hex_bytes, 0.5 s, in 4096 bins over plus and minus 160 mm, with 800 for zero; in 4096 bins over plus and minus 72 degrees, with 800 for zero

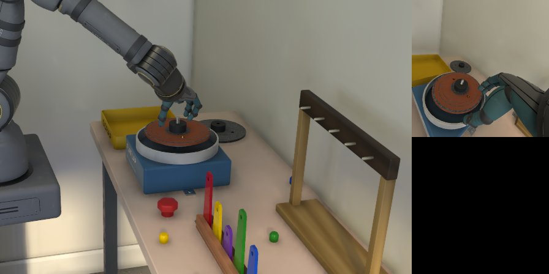R -41 566 1402, -21 92 33, 77 -5 63, 59, tips 12 4 105, 17 75 105, 3 75 105. Base. Camera 742, 2 40 92, 100 -5 0

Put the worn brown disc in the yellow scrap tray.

A08A259E47968A597D453800800800800800800800800800800800800
